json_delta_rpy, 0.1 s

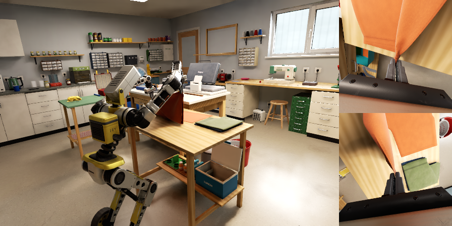R 514 -212 281, 16 -4 -99, 94 -29 17, 3. L 639 210 165, 23 -6 -97, -94 24 -23, 4. Base. Camera -761 -1074 549, 76 59 -27, 60 -80 -5

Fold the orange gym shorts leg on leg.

{"right": {"position": {"x": 1.0, "y": -0.1, "z": 0.0}, "grip": 0.00}, "left": {"rotation": {"roll": -0.1, "pitch": -0.1, "yaw": 0.2}, "grip": 0.00}}
